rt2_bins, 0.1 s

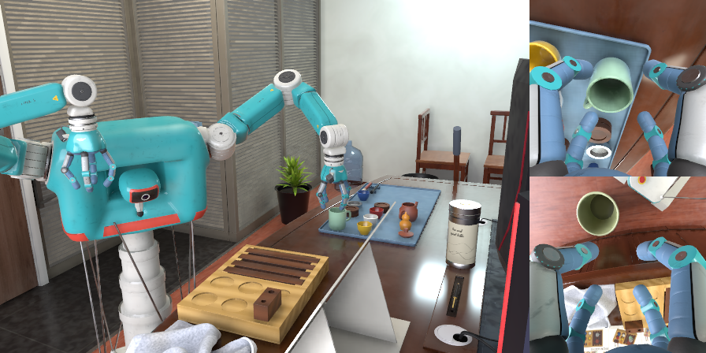R 310 -137 280, -1 0 -100, 24 97 0, 51, tips 0 -32 123, 32 0 123, 0 32 123, -32 0 123. L 271 566 96, -2 2 -100, 5 -100 -2, 64, tips 0 39 123, 38 0 123, 0 -39 123, -39 0 123. Base. Camera 1416 -215 564, -87 41 -26, 44 90 -3

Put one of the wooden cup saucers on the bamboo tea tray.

0 128 128 128 128 128 128 152 128 128 128 128 128 128 128 128 128 128 128 128 117 143 127 126 127 130 125 128 128 128 128 128 128 128 128 128 128 128 128 128 128 128
